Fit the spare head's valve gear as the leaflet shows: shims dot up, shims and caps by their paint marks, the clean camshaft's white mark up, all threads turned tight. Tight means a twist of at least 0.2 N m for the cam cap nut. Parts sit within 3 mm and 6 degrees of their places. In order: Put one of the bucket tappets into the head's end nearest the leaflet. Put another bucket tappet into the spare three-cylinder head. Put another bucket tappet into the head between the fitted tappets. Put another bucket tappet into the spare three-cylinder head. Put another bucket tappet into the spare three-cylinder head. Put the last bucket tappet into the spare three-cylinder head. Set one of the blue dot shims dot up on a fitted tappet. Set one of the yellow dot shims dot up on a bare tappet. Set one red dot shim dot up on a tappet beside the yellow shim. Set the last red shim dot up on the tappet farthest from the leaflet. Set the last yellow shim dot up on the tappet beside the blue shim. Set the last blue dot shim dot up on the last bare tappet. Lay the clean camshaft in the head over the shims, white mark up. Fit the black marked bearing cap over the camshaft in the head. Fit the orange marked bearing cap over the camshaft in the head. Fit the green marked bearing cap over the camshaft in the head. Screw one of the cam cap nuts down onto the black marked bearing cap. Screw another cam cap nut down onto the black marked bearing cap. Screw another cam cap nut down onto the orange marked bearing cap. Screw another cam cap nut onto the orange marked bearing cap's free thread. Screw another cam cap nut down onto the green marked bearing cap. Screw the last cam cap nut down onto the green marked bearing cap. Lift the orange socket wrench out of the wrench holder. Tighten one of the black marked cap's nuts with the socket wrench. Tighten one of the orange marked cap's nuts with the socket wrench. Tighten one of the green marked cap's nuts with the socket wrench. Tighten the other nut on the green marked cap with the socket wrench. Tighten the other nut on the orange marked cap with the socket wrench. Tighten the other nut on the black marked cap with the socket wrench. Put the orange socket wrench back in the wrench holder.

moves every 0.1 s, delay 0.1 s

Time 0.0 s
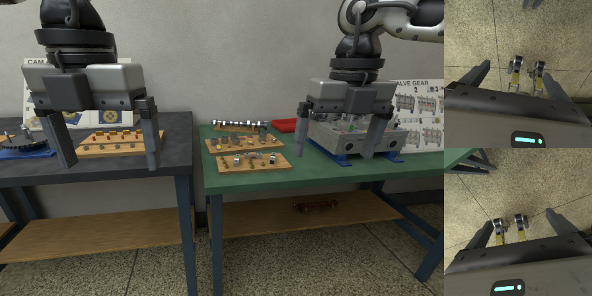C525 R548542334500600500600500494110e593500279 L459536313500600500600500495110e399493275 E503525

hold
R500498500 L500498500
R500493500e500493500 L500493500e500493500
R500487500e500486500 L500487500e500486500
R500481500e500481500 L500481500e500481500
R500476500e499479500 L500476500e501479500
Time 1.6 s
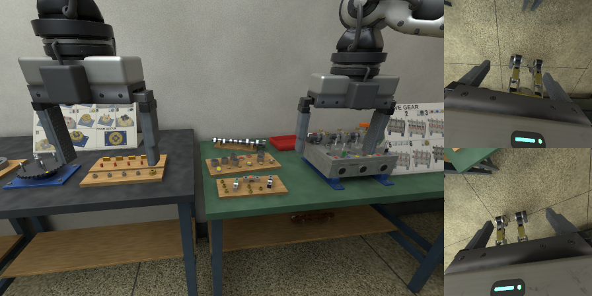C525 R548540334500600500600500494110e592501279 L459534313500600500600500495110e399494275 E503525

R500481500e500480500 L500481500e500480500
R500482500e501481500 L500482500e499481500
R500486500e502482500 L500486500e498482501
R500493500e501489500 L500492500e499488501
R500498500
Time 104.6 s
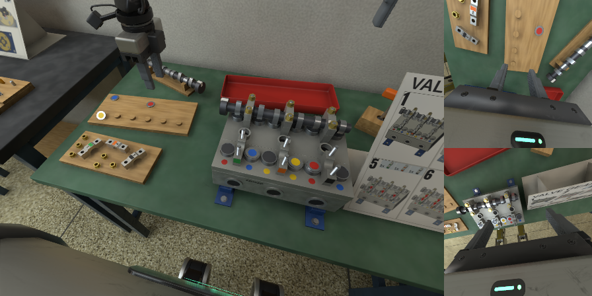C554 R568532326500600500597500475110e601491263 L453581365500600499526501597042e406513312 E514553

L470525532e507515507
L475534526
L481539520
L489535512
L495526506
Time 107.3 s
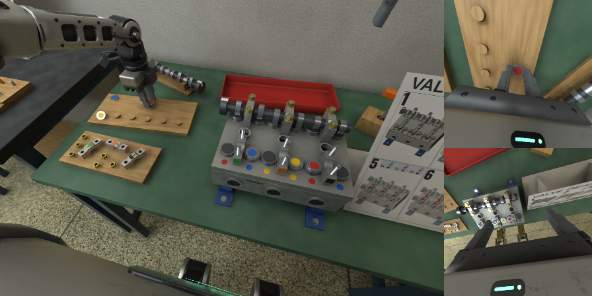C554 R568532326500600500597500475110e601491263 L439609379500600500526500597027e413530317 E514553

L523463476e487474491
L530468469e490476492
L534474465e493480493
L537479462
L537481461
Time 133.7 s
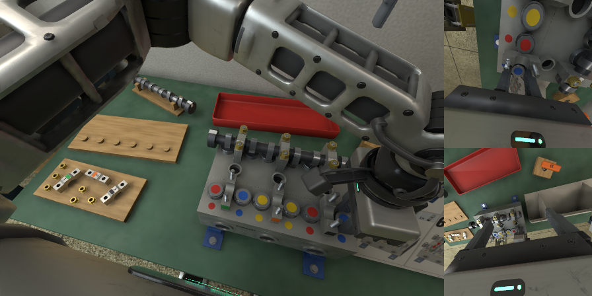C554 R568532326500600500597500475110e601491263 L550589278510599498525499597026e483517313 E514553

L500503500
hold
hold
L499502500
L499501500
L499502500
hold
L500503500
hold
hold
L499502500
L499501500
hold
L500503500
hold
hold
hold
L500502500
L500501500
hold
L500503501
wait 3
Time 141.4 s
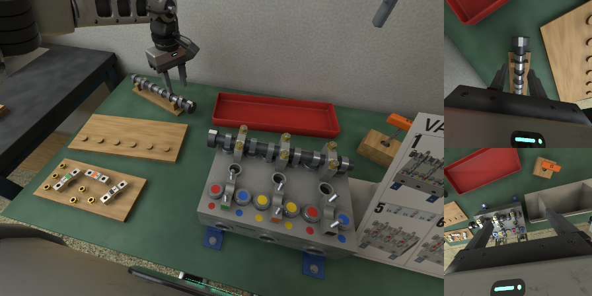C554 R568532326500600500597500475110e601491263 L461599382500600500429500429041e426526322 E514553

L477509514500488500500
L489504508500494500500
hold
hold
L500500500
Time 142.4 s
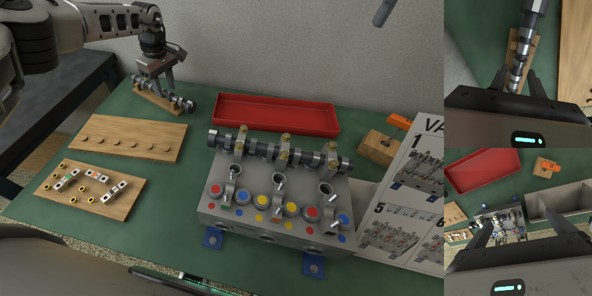C554 R568532326500600500597500475110e601491263 L452608388500600500442500419041e428533323 E514553

L500511500
L500504500
hold
L500500500500501500483
hold
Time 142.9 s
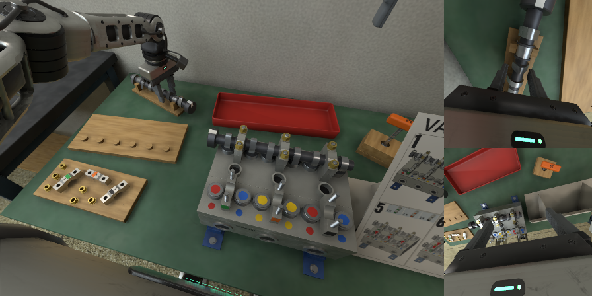C554 R568532326500600500597500475110e600491263 L452613388500600500441500419041e430536323 E514553

hold
hold
L500499500501500501500
L500500500502500503500
L500500501503500504500
L499500501505500506500
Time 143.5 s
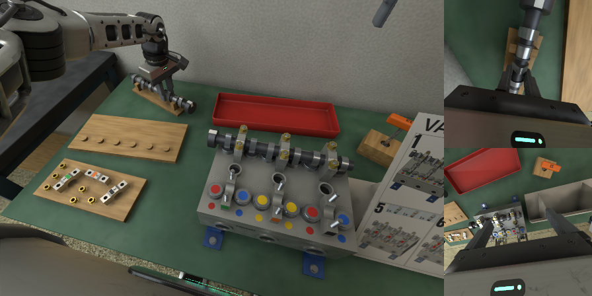C554 R568532326500600500597500475110e601491263 L452612388498600501441500419024e429535323 E514553

L499500500506499508500
L499500500505500507500e501490501
L500500501503500505500
hold
L500500500
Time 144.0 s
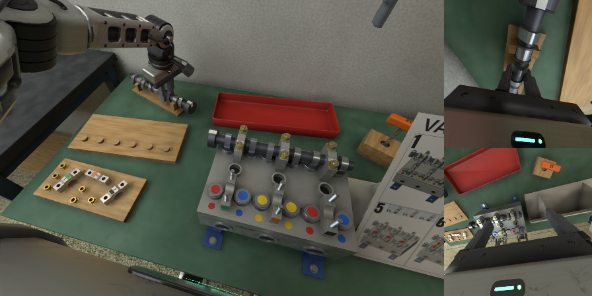C554 R568532326500600500597500475110e600491263 L451612388487599510441500419024e429532323 E514553

hold
L500500499500500500475
hold
L500500500
hold
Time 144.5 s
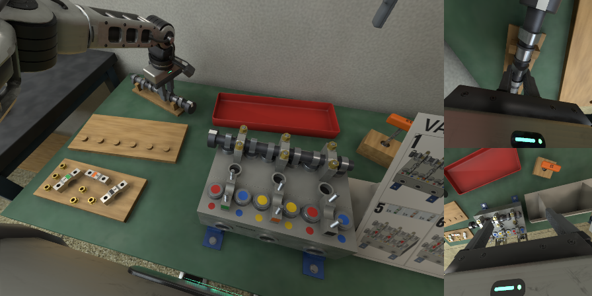C554 R568533326500600500597500475110e601491263 L451612388486599510441500419022e429531323 E514553

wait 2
L500487500
L501474500500501500500
L501465500501506500500
L504460498502511501500
L505463494501515501500
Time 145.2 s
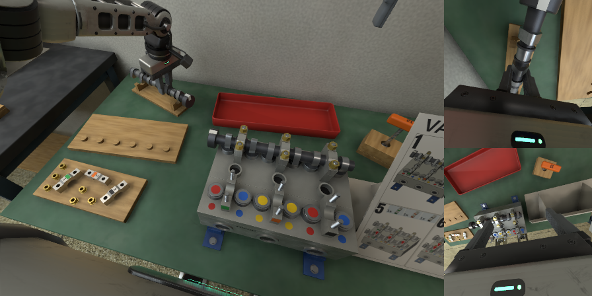C554 R568532326500600500597500475110e601491263 L452604387488599510436499423022e427527322 E514553

L508466491501518500500
L509470486501519501500
L511471483501518501500
L513475480501518500500
L514478479501518500500
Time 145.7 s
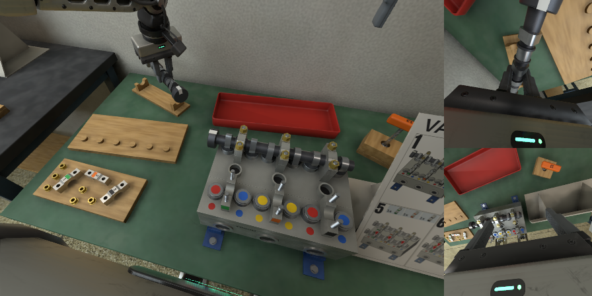C554 R568533326500600500597500475110e601491263 L456589380491599513414500449022e418517318 E514553

L515481477501518500500
L516483476501518500500
L516485475501519501500
L516486475501519501500
L517487474501518500500
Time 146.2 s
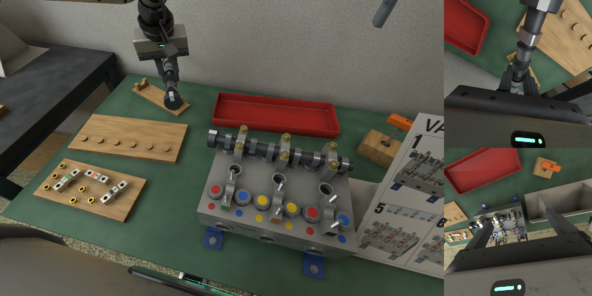C554 R568533326500600500597500475110e601491263 L464582368497599516402500482022e412512315 E514553

L517488474501518500500e495492495
L516489474501518500500e496492495
L516490473501518500500e497493496
L517490473501518500500e497495497
L517489474501519499500e498495497
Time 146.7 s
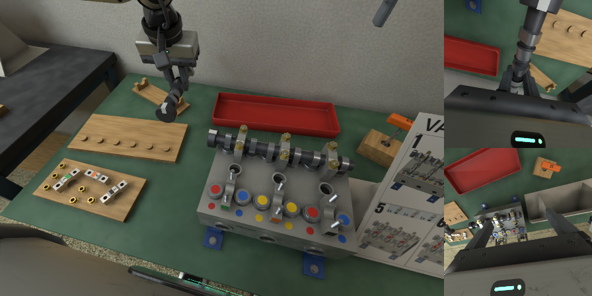C554 R568532326500600500597500475110e601491263 L473578353502599516401500517022e409509312 E514553

L516489473501519499500e499495497
L516489473501518500500e500495498
L516489473501518500500e502494499
L517489473501518500500e503494500
L517489474501518499500e504494500
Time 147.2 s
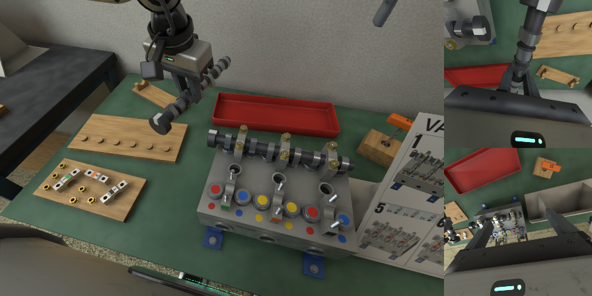C554 R568532326500600500597500475110e600491263 L482574339508599514414500550022e409507311 E514553

L516489473501518499500e504495500
L516489473501518499500e505495500
L516489473501518499500e507494501
L516490473501519499500e508493501
L516490474501519499500e509494502
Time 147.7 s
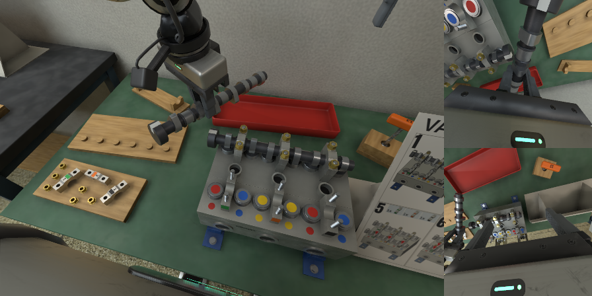C554 R568532326500600500597500475110e600491263 L491570325512599510436500577022e412505312 E514553

L516490473500518499500e511494502
L516489473500518499500e512494502
L516489473501518499500e513493502
L515490473501518499500e514493502
L515492472500518499500e515495503
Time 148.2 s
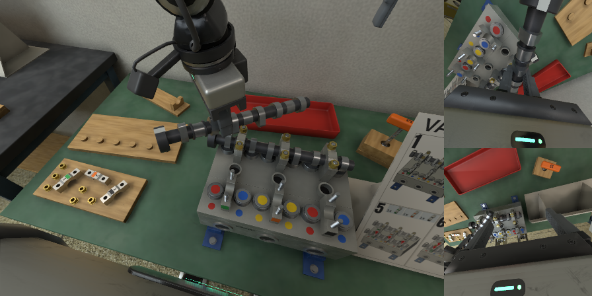C554 R568532326500600500597500475110e600491263 L499567310515599506467500594022e419501314 E514553

L516493473500518499500e516497504
L516494473500518498500e518497503
L516497472500519498500e519497503
L516501473500519499500e522500505
L514506475500518499500e522503505
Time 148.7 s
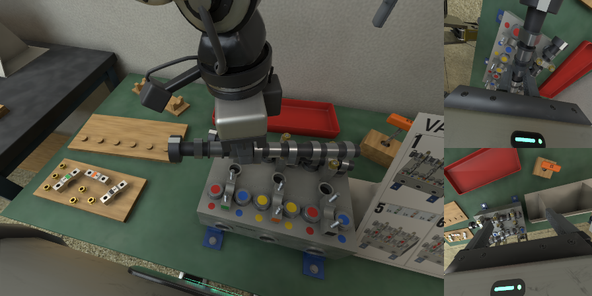C554 R568532326500600500597500475110e600491263 L508566295516599500502500600022e430499316 E514553

L511513481500516498500e518507505
L507518487500514498500e513510505
L503520494500508499500e508512505
L500519498e504511504
L500510500e501506502
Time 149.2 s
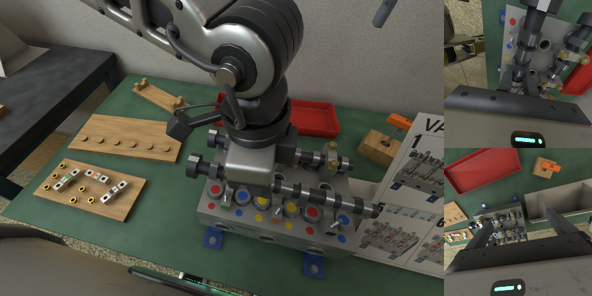C554 R568532326500600500597500475110e600491263 L512576288515599496526500597022e440504320 E514553

L500501500e498501500
Le497499499
hold
L500497500499500498500
L500505499499500496500
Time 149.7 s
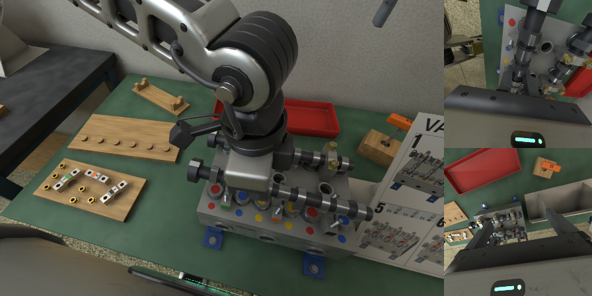C554 R568532326500600500597500475110e600491263 L512579288515599496526500597022e441505320 E514553

L500513499499500496500
L499514499499500497500
L500509499
L500505499500500498500
L500504500
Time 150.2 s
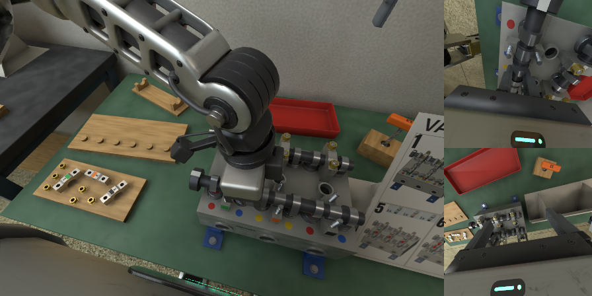C554 R568532326500600500597500475110e600491263 L512586288519598495526500597022e440510322 E514553

hold
hold
L500496500
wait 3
L500500500500500500520
hold
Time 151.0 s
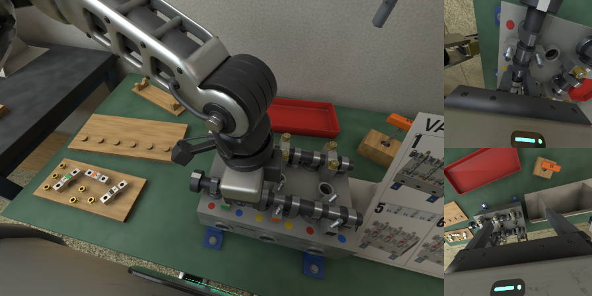C554 R568532326500600500597500475110e600491263 L512587288519598495525500597022e440511322 E514553

hold
hold
L499500499
L499490499
L500477499500500501500
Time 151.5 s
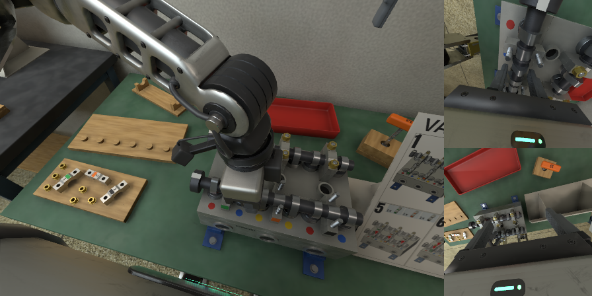C554 R568532326500600500597500475110e601491263 L512587288519598495525500597042e440511322 E514553

L499466500502500506500
L497459501503500513500
L497462500503500513500
L497470500502500510500
L498483500501500506500
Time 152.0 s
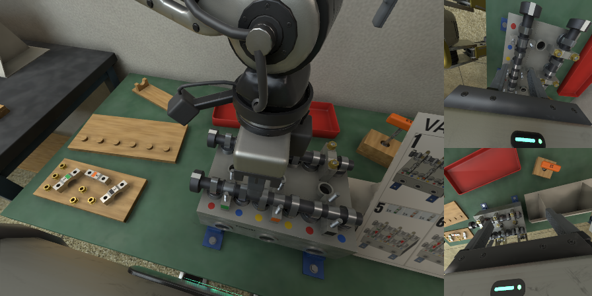C554 R568532326500600500597500475110e600491263 L511568288504600499525500597042e443500318 E514553

hold
hold
hold
B500500502
B499500508
B497500518
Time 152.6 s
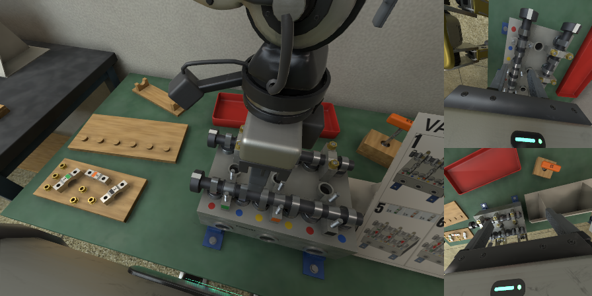C554 R568532326500600500597500475110e600491263 L511565288501600500525500597042e445497317 E514553

B495500529
R499500500 L499499500 B494500540
B492500549
R499500501 B491499557
L499500500 B490499564
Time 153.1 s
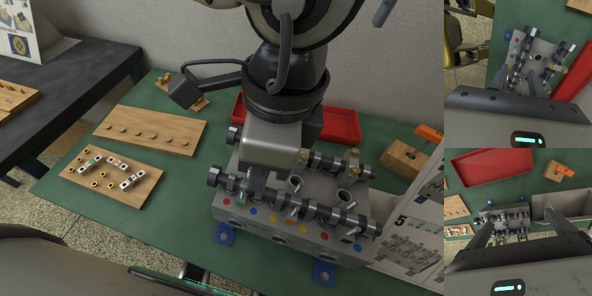C554 R567533326500600500597500475110e600491263 L510565288501600500525500597042e445497317 E514553

B489499570
R499500500 B488499575
B487499578
B487499580
B488499580
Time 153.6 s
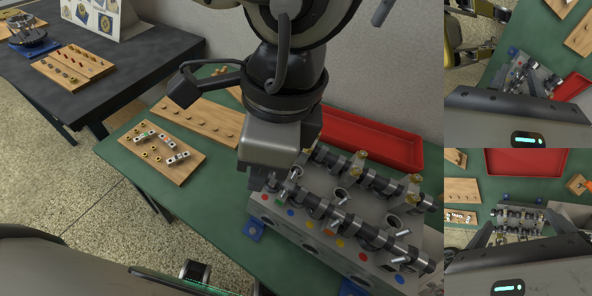C554 R567532326500600500597500475110e600491263 L510565288501600500525500597042e445497317 E514553

B488499578
B488500575
B489500570
B490499564
B491499557
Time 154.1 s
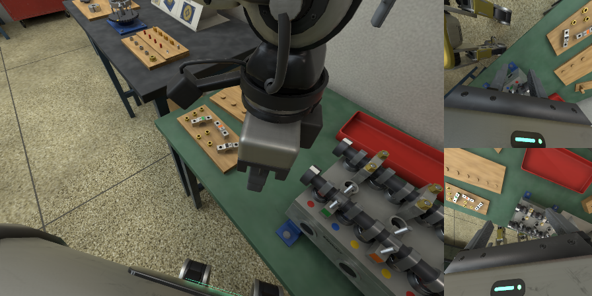C554 R567532326500600500597500475110e600491263 L510565288501600500525500597042e445497317 E514553

B492500549
B494500540
R501500500 B496500530
L501500500 B497500519
hold
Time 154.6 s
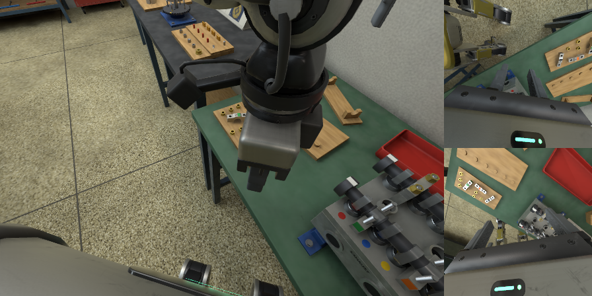C554 R567532326500600500597500475110e600491263 L510565288501600500525500597042e445497317 E514553

R501500499 L501500500 B493500497
B480500488
R500499498 B465500481
B453501474
R500499498 B445502470
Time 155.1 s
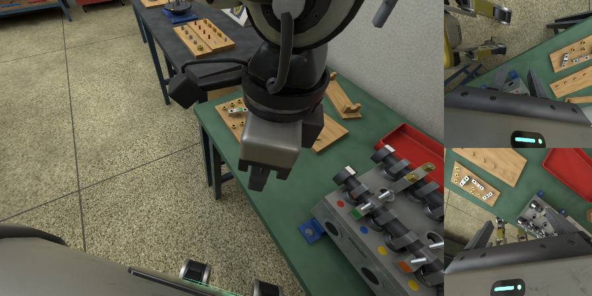C554 R568533326500600500597500475110e600491263 L511565288501600499525500597042e445497317 E514553

L500500499 B441502468
B443501468
B449501471
B459501477
B472501485
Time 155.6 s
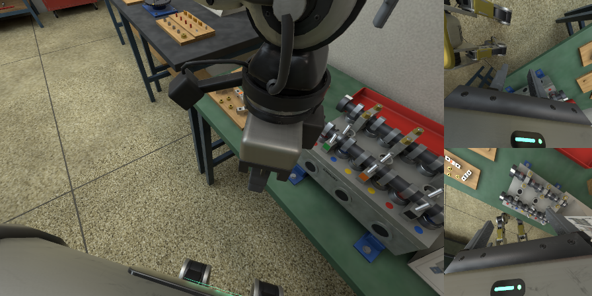C554 R568532326500600500597500475110e601491263 L511565288501600500525500597042e445497318 E514553

R499500502 B487500492
B501500492
B511500482
B518500467
B524499453
